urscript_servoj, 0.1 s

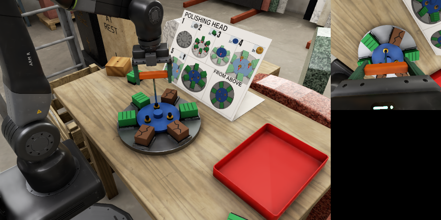R joints -6 18 96 0 66 133, 462 -22 162, 0 0 -100, 81 -59 0, 95. Torso joints 415. Base. Camera 67 -642 631, 44 63 -64, 79 -61 -6
servoj([-0.1092, 0.3228, 1.6722, -0.0019, 1.1459, 2.3148])
rq_move(34)
set_torso([0.415])
set_base([0.000, 0.000, 0.0000])

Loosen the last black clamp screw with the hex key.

servoj([-0.1092, 0.3303, 1.6818, -0.0016, 1.1296, 2.3790])
rq_move(57)
